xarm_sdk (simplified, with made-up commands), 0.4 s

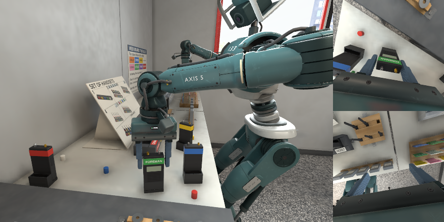R 328 -404 252, -1 0 -100, 0 -100 0, 110. L 370 456 88, 0 0 -100, 96 29 0, 62. Base. Camera 280 882 346, 13 -96 -26, -99 -14 2
right.set_servo_cartesian([328.4, -403.5, 252.2, -179.8, 0.6, 0.2])
right.set_gripper_position(850)
left.set_servo_cartesian([369.9, 455.9, 87.6, 179.8, -0.1, 107.1])
left.set_gripper_position(477)
base.move(0.0, 0.0, 0.0)

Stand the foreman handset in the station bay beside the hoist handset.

right.set_servo_cartesian([328.2, -403.6, 252.1, -179.8, 0.6, 0.2])
left.set_servo_cartesian([369.9, 456.3, 87.7, 180.0, -0.2, 107.1])
left.set_gripper_position(337)
